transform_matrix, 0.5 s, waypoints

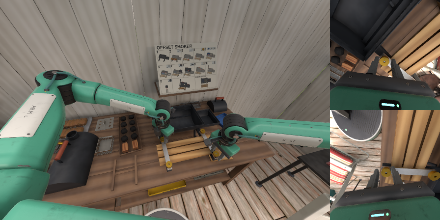R 427 -214 161, 0 0 -100, 84 55 0, 36. L 485 56 163, 0 0 -100, -63 -78 0, 36. Base. Head 6 41. Camera 139 8 678, 75 8 -66, 10 -99 0
right matrix: -0.546 0.838 0.001 0.427 0.838 0.546 0.004 -0.214 0.003 0.003 -1.000 0.161; gripper: 0.036
left matrix: 0.780 -0.626 -0.003 0.485 -0.626 -0.780 0.001 0.056 -0.003 0.001 -1.000 0.163; gripper: 0.036
base: 0.000 0.000 0.000
head: 0.103 0.715

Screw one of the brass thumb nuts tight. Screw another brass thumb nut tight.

right matrix: -0.998 -0.057 -0.001 0.427 -0.057 0.998 -0.002 -0.215 0.001 -0.002 -1.000 0.161
left matrix: 0.930 0.368 -0.006 0.484 0.368 -0.930 -0.001 0.056 -0.006 -0.001 -1.000 0.163
head: 0.102 0.716
